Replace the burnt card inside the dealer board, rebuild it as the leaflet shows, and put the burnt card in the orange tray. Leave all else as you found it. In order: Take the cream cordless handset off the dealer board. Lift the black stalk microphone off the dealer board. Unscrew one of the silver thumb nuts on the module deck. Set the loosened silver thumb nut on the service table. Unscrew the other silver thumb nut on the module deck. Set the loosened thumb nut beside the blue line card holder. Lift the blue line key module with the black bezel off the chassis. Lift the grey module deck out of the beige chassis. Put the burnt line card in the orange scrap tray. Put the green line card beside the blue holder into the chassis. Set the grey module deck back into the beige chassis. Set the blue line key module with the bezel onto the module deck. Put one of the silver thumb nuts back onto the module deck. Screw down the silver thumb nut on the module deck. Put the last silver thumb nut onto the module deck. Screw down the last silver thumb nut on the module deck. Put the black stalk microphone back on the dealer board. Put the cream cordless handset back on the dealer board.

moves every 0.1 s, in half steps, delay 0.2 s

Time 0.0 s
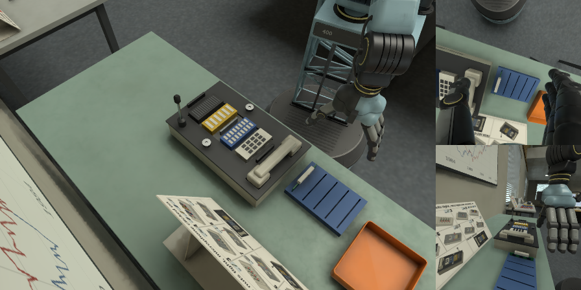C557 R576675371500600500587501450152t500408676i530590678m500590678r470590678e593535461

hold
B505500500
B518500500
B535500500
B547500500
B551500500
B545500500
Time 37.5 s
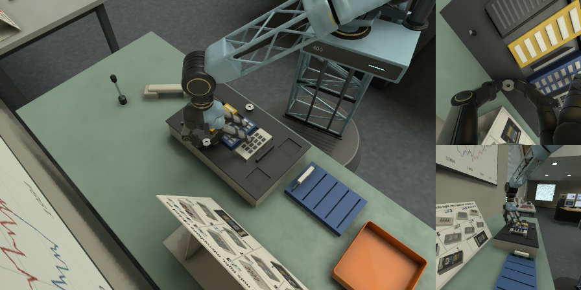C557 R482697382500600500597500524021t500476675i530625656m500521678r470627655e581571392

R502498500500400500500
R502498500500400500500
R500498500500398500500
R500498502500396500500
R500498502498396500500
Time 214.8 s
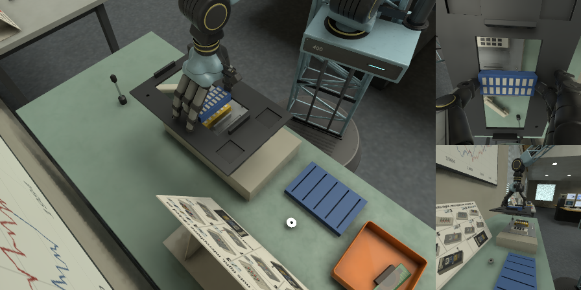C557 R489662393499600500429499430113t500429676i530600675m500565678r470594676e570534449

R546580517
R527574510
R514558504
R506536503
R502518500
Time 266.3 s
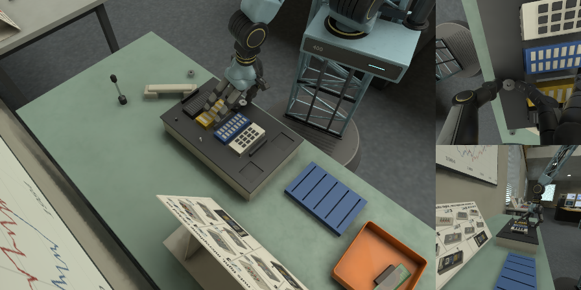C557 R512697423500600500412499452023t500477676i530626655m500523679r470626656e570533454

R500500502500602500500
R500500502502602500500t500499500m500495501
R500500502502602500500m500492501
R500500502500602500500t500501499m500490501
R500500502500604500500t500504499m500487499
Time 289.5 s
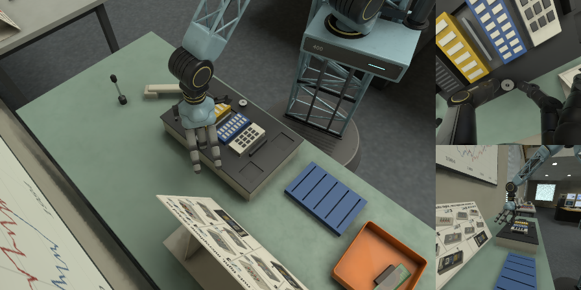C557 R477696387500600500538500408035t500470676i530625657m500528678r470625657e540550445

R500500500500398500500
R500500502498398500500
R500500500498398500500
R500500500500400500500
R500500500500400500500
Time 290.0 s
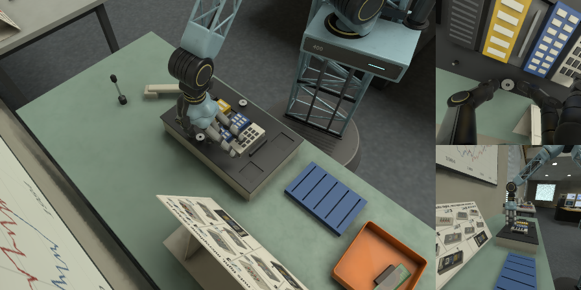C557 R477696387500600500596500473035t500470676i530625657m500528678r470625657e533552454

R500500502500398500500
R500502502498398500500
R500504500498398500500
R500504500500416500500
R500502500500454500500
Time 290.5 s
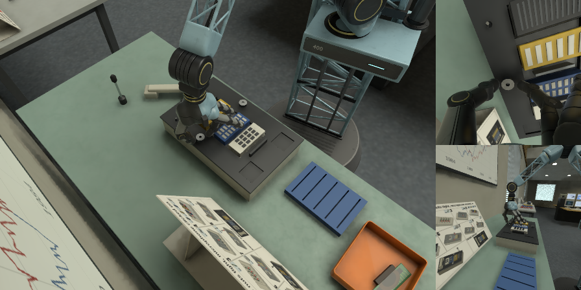C557 R477696387500600500581500559035t500470676i530625657m500528678r470625657e525555463

hold
hold
hold
Rt500508500i500501499m500490500r500502499
hold
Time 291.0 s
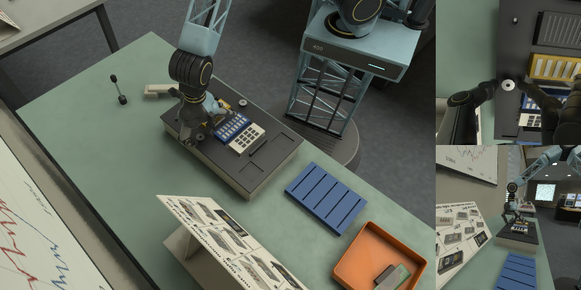C557 R477697387500600501567500574035t500470676i530625657m500528678r470625657e523556465

Rm500492500
Rt500504500m500495500
Rt500506499m500492499
Rt500508498m500488498
Rt500510497m500486496
Rt500512496m500484494
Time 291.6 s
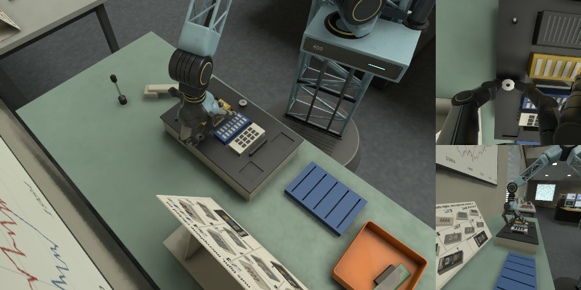C557 R477696387500600501567500574023t500475677i530626656m500522679r470625656e523556465

Rt500513495m500482493
Rt500514494
hold
hold
R502500500500540500500
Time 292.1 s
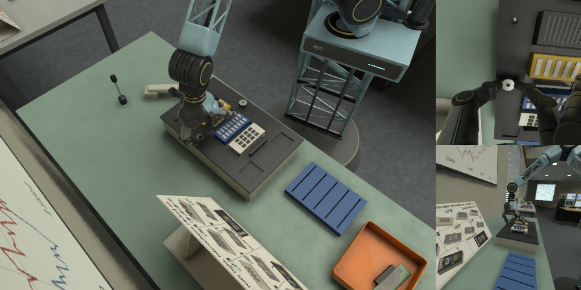C557 R477697387500600501567499574021t500476676i530626656m500521679r470625656e523556465

R502500500500580500500
R502500500500602500500t500501500m500497499
R500500500500604500500t500503500m500495498
R500500500500604500500t500504500m500494497
R500500500502602500500t500507499m500491496
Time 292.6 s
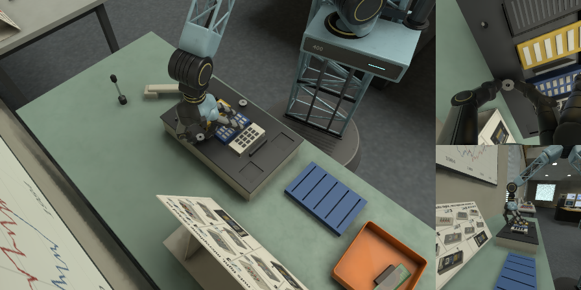C557 R477697387501600500598499520023t500475676i530626656m500521679r470625656e528553459

R500502500502602500500t500510498m500489495
R500502500502602500500t500512497m500487495
R502500500500604500500
R502500500500602500500
R502500500500602500500
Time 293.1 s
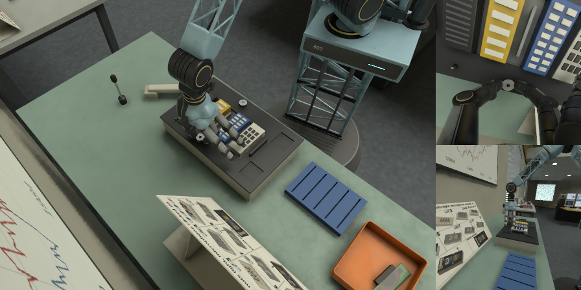C557 R477697387500600500576500435022t500476677i530626656m500521678r470625656e536551450

R502502498500602498500t500502498m500495500
R502502498500602498500t500502497m500493500
R502502498500602500500t500504496m500490499
R502500500502602500500t500506496m500488498
R502500500502604500500t500509497m500487496
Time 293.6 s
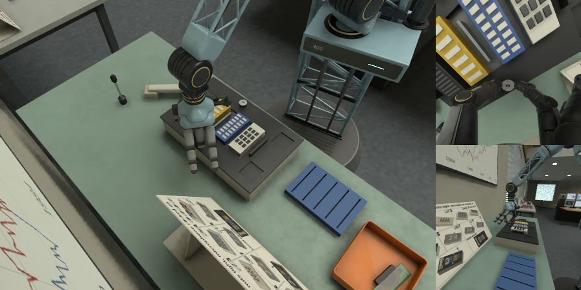C557 R477697387500600500496500400022t500475676i530626656m500520679r470625656e542550441

R500500500500604500500t500511498m500485494
R502500500500602500500
R502500500500602500500t500503501m500498498
R502502500500602498500t500504501m500496497
R500502500500602500500t500505501m500495496e531510456
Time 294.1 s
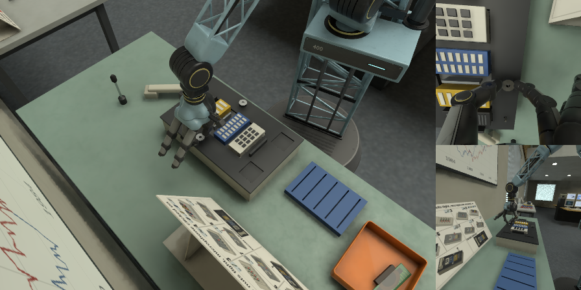C557 R477697387500600499424500435021t500476676i530626656m500521680r470625656e548550434

R500502500502602500500t500506500m500492496
R500500500502602500500t500507498m500489495
R500500500500602500500t500508496m500486495
R500500502500602500500
R500500502502602500500
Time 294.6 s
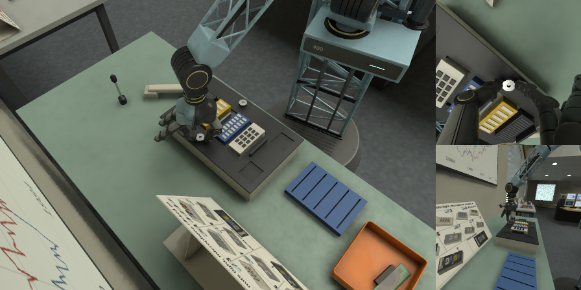C557 R477697387500600499404500529022t500477677i530626656m500522678r470625656e557553422

R500500500502602500500t500501498m500494500
R500500500500602500500m500492501
R502500500500604502500t500503498m500489501
R502500500500604500500t500505498m500487499
R502502500502602500500t500508498m500486496
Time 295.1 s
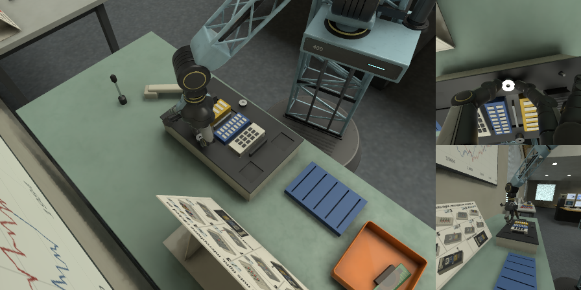C557 R477697387500600499455500590023t500475676i530626656m500521680r470625656e562556414

R500502500500602500500t500510497m500487494
R500502498500602500500
R500502498500602500500t500504500m500501497
R500502500500600500500t500505500m500501497
R502502500500598500500t500507500
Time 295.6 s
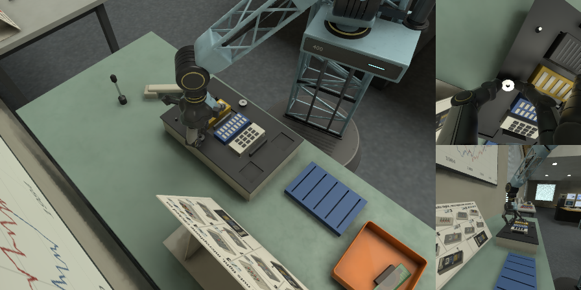C557 R477697387500600500551500586022t500476676i530626656m500521680r470625656e571563402

R502500500500598500500m500495496
R502502502502598500500t500508499m500491497e527540456
R502502502500582498500t500509497m500487497
R502502500500544498500
R502502502t500501498m500496501
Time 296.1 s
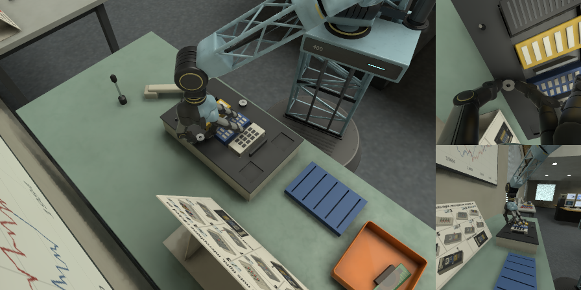C557 R477697387500600500598500519022t500477677i530626656m500522677r470625656e577571392

Rt500501497m500493501
Rt500502496m500490500
Rm500492500
R500500500500498500500t500502500m500498499
R498498500500490500500t500501502m500502499r500501500
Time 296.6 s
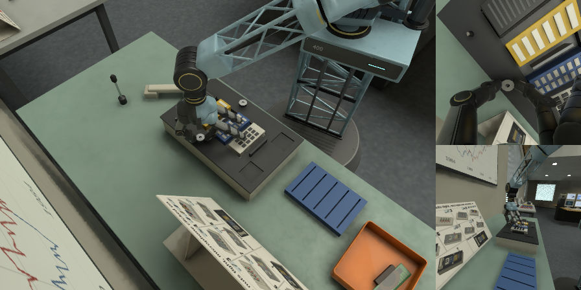C557 R477697387500600500599499514022t500474675i530626656m500520680r470625656e577572392

R498496500500460500500t500500502
R500496502500426500500m500502499
R500494502500406502500t500499500m500502499
R500496500500400502500t500497500m500503500
R500498500500400500500t500494499m500506499
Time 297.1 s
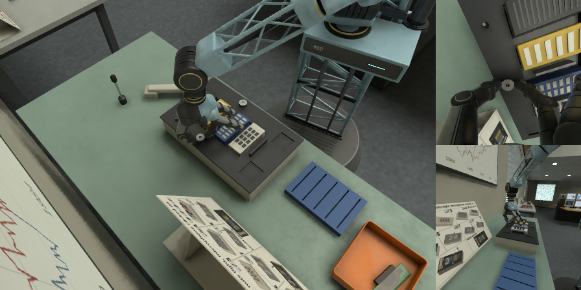C557 R477696387500600500584500554026t500473677i530626656m500523679r470626656e575567397

R500500500500400500500t500495499i500499501r500499501
R500498500500400500500t500498499e476474537
R500498500500398500500m500501500
R500498500500398500500t500501500
R498500500500398500500
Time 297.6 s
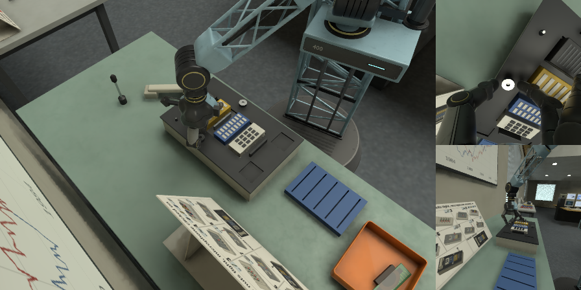C557 R477696387499600500510500599036t500469676i530625656m500528678r470625657e568559407

R500500500500398498500
R500500500500398498500
R500498500498400500500
R500498500498400500500
R500498500500398500500
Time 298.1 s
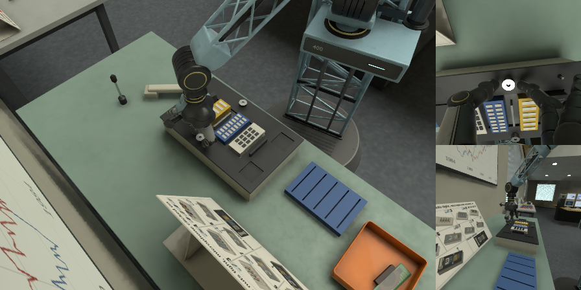C557 R477696387500600500428500570035t500469676i530625656m500528678r470625657e561554417

R500500500500398500500
R500500500500398500500
R500498500498398500500
R500500500500398500500
R500500500500398498500
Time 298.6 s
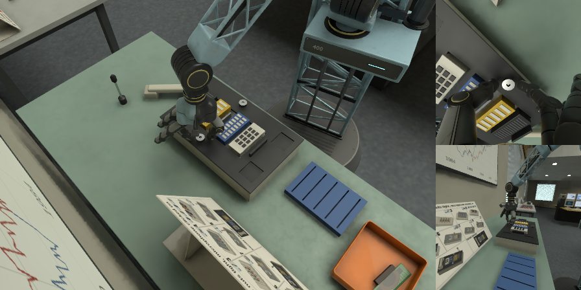C557 R477696387499600500400499495035t500469676i530625656m500528678r470625657e555551425

R502500500500398498500
R500500500498400500500
R500500500498400500500
R500498500500398500500
R500500500500398500500e477500527
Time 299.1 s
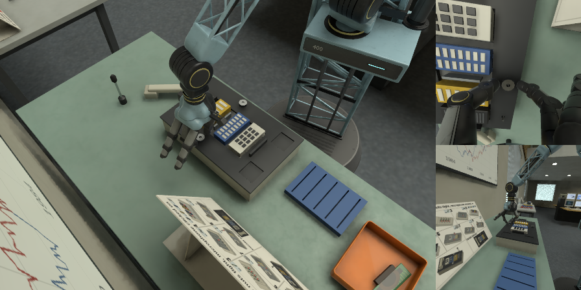C557 R477696387500600500449500414035t500469676i530625656m500528678r470625657e547550436

R502500500500398500500
R502500500500398500500
R500500500500398500500
R500500502500398500500
R500498500498398500500
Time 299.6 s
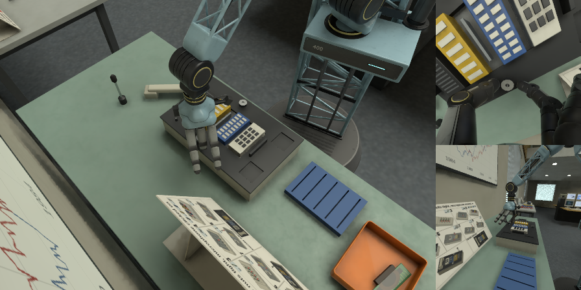C557 R477696387500600500528500404035t500469676i530625656m500528678r470625657e542550442

R500498500498396500500
R500500500500396500500
R500500500500396500500
R500500500500398500500
R500500502498398500500
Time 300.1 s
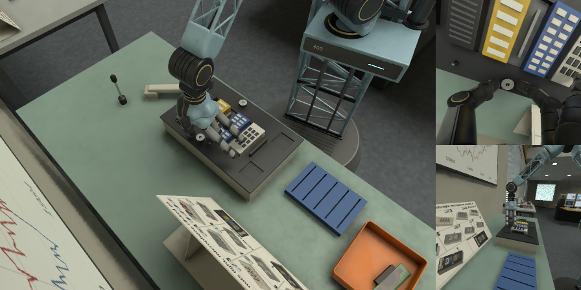C557 R477696387500600501596500473035t500470676i530625656m500528678r470625657e533551453

R500500500498398500500
R500502500500398500500
R500506500500398500500
R500506500500416500500
R500502502498454500500
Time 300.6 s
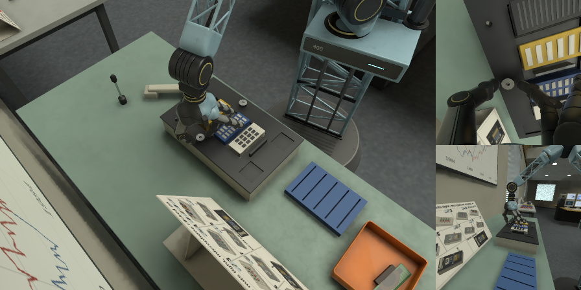C557 R477697387500600501581500559035t500469676i530625656m500528678r470625657e525555462

hold
hold
hold
Rt500508500i500501499m500491500r500501498
R500500500
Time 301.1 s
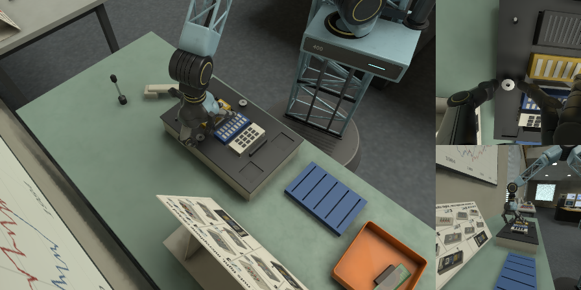C557 R477697387500600500567500574035t500470676i530625656m500528678r470625657e523556465

Rm500492500r500502498
Rt500504500m500495500
Rt500506499m500492499
Rt500508498m500488497
Rt500510497m500486496
Rt500511496m500484494
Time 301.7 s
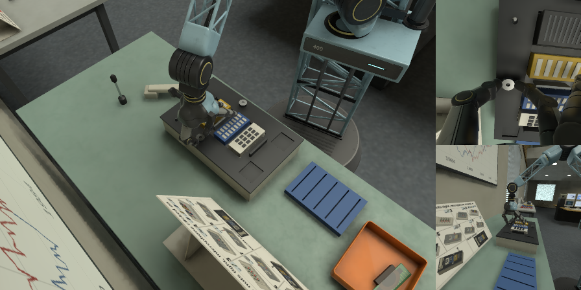C557 R477697387500600500567500574023t500475677i530626656m500522679r470627655e523556465

Rt500512496m500482493
Rt500513495m500481493
hold
hold
R500500500500540500500
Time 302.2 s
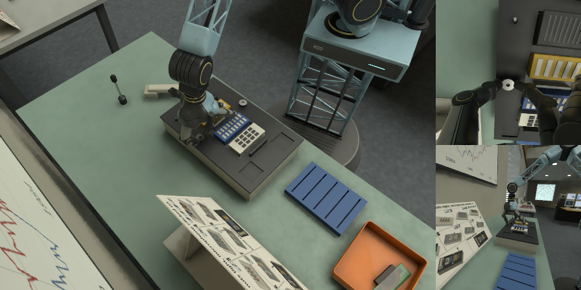C557 R477697387500600500567500574021t500476676i530626656m500521679r470627655e523556465

R500500500502582500500
R502500498502604500500
R502500498500604500500
R500500500500602500500
R502502500500602500500
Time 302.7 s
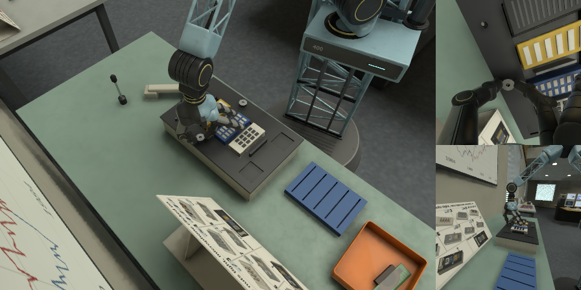C557 R477697387500600500598500520021t500476676i530626656m500521679r470627655e529553458

R502502500502602500500
R502500500502602500500t500501500m500497499
R500502498500602500500t500502499m500496498
R500502500500604500500t500504499m500494497
R502502500500604500500t500507498m500491496
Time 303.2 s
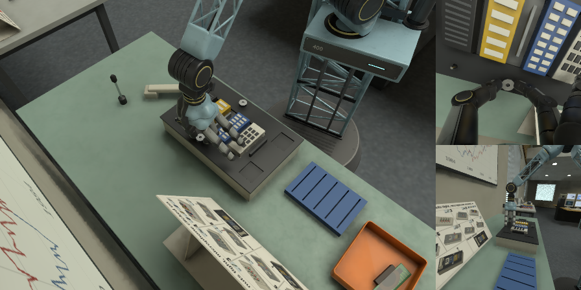C557 R477697387500600500576500435023t500475676i530626656m500521679r470627655e536551449

R502500500502602498500t500509498m500489496
R502500500500602500500t500511497m500487496
R500500500500602500500
R502500500500602500500
R500500498500602500500t500502499m500496500
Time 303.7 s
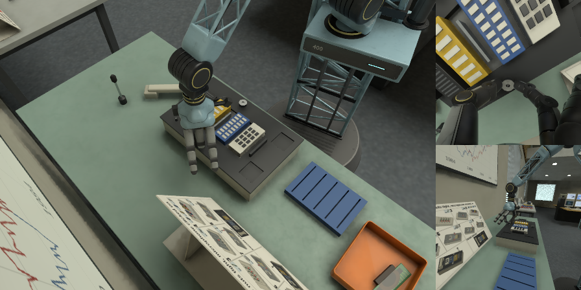C557 R477697387500600500495500400021t500476676i530626656m500521678r470627655e543550441

R500500498500602500500t500503499m500494499
R500500498500602500500m500491499
R500502498502602500500t500506498m500489497
R502502500502602500500t500508497m500487496
R502502500500602500500t500509497m500485495
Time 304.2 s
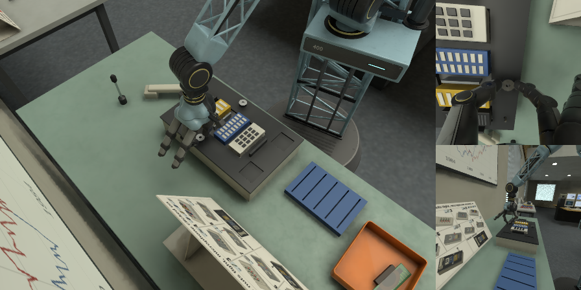C557 R476697387500600499418500442022t500475676i530626656m500521679r470627655e550551432

R502502500500602500500e531510458
R502502500500602500500
R502502500500602500500t500503499m500497498
R502500500500602500500t500504499m500495497
R500500500500604498500t500505499m500493496
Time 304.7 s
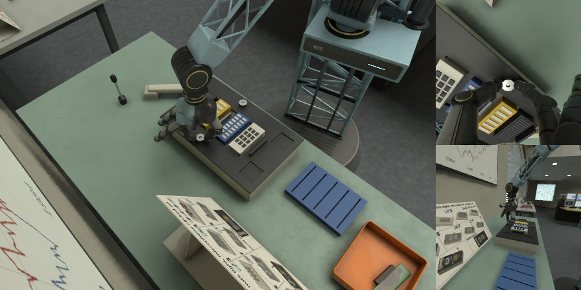C557 R477697387499600499404500529022t500476676i530626656m500521679r470627655e557553422

R500502500500604498500t500507499m500490496
R500500500500602500500t500508498m500487495
R502500500502602500500t500509498m500485495
R502500500502602500500
R500500500502602500500
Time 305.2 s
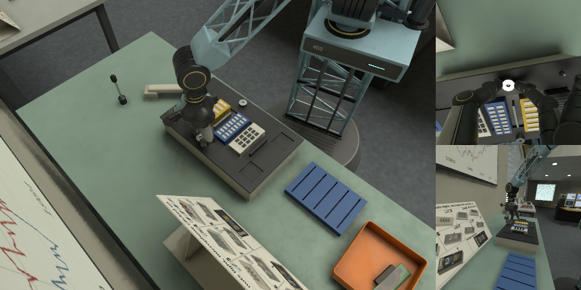C557 R477697387500600499456500590022t500476676i530626656m500521678r470627655e563556414

R502500500500602500500t500501499m500496500
R500500500500602500500m500494500
R500500500500602500500t500502498m500491500
R500502500502600500500t500505497m500489498e532536452
R500502500502598500500t500507496m500487496
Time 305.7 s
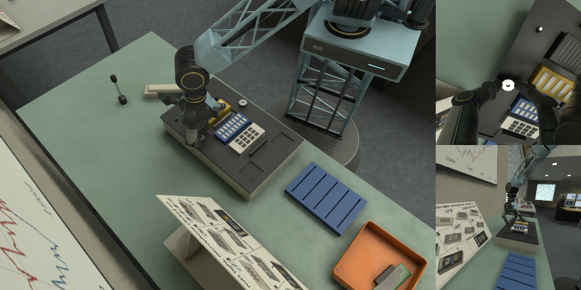C557 R477697387500600500543500590023t500475677i530626656m500521679r470627655e570562404

R500502498500598500500t500509496m500486494
R500502500500598500500
R500500500500582500500
R498500500500544500500t500503501m500499499
R498500500500514500500t500505501m500498498
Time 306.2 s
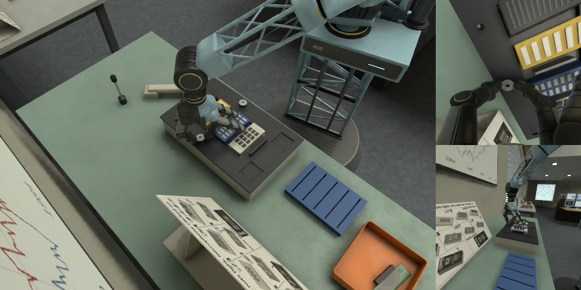C557 R477697387500600500598500519021t500475675i530626656m500520679r470627655e577572392

Rt500507501m500497497
Rt500509501m500493497
Rt500507500
R502500500500496500500t500502499m500497499
R504500501500488500500t500498498m500500501
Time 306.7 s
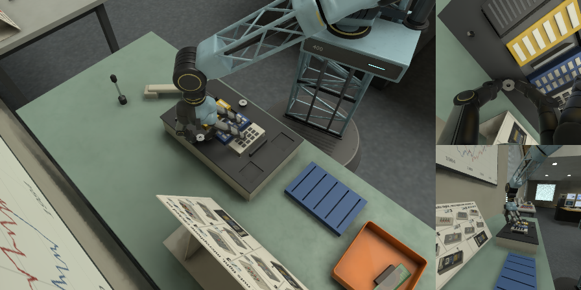C557 R477697387500600500599500513022t500477678i530626656m500522678r470627655e577573391

R504498501500458500500
R502494502500426500500t500498499m500501500
R500494502500406500500m500502500e480466535
R500496500500402500500t500497500m500503500
R500498500500402500500t500494499m500506499
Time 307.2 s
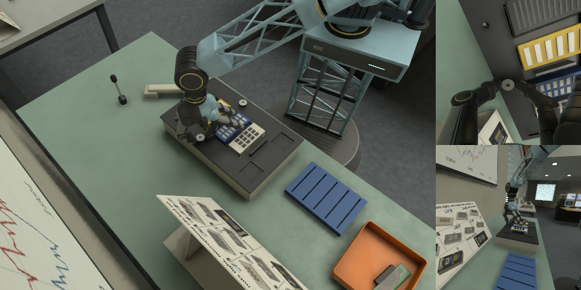C557 R477696387500600500584500555026t500473677i530626656m500523679r470627655e575567396

R500498500500400500500i500499501m500504499r500499501
R498498502500398500500t500497499
R500500500500398498500t500500499r500498501
R500500498500398498500t500501500r500499501
R500500500500398500500
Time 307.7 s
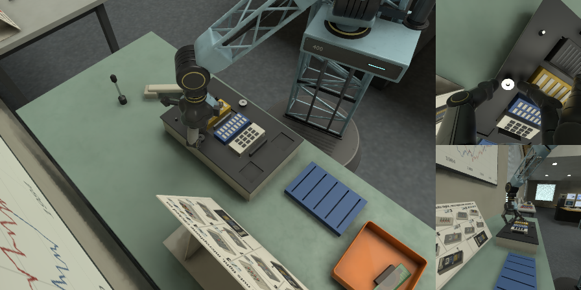C557 R477696387500600500510500599036t500469676i530625656m500528678r470625656e568560407

R498498500498398500500
R500498500498400500500
R500498500498400500500
R502500500500398500500
R500500500500398500500e477488533
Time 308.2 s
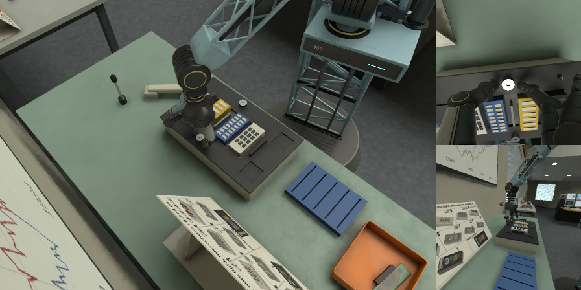C557 R477696387500600500428500570035t500469676i530625656m500528678r470625657e561554417

R498500500500398500500
R500500500500398500500
R500498500500398500500
R500498500500398500500
R500500500500398498500
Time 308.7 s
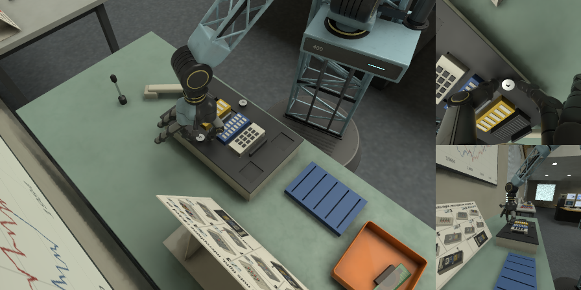C557 R477696387499600500401499486035t500469676i530625656m500528678r470625657e554551426

R500500500500398498500
R500500500498400500500
R500498500498400500500
R502498500500398500500
R500500500500398500500
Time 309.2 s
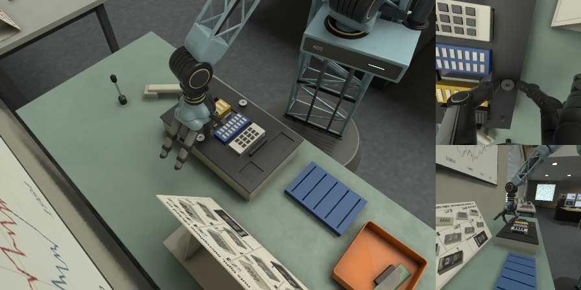C557 R477696387500600500449500414035t500469676i530625656m500528678r470625657e547550435

R500500500500398500500
R500500502500398500500
R500500500500398500500
R502500500500398500500
R500498500498398500500
